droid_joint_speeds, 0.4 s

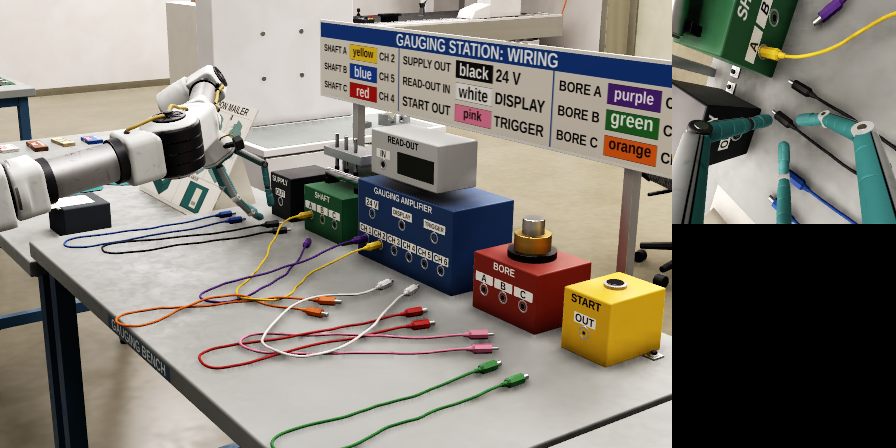R joints 110 -5 -85 65 -118 86 71, 732 198 894, 56 -2 -83, -83 4 -56, 35, tips 0 -23 200, 21 12 200, -21 12 200. Torso joints 185. Base. Camera 97 -1699 1447, 38 88 -28, 92 -39 -1

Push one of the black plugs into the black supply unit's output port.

[-0.08, -0.01, -0.05, -0.07, -0.06, -0.11, -0.03, 0.89, 0.000, 0.020, 0.000, -0.014, -0.008, 0.000, 0.015, -0.009, 0.000, 0.000, 0.000, 0.000, 0.000]
